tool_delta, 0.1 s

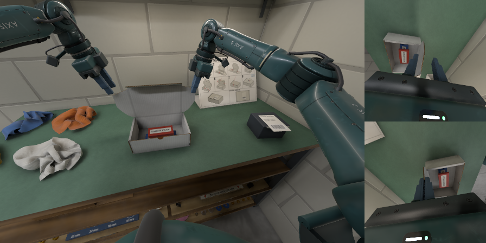R 49 210 506, -25 97 2, 18 7 -98, 2. L -272 177 444, 20 95 22, -18 -19 97, 35. Base. Camera 1245, 0 61 80, 100 0 0

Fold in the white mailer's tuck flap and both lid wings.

R501500501500500500498 L500497521510500497496 B500500500
